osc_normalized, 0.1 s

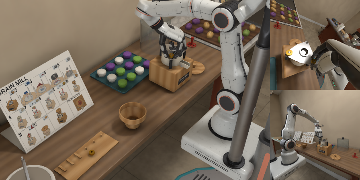R 472 -113 216, -2 1 -100, -67 -74 1, 21, tips 20 46 177, 34 88 178, 8 87 178, -14 57 86, -31 57 78. Base. Camera -418 1211 1275, 50 -59 -63, -76 -65 1

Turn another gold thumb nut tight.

[-0.003, -0.003, -0.002, 0.002, 0.000, 0.318, 0.64, 0.001, -0.007, 0.000, 0.000, 0.000, 0.000, 0.000, 0.000, 0.000, 0.000, 0.000, 0.000, 0.000, 0.000, 0.000, 0.000, 0.000, 0.000]
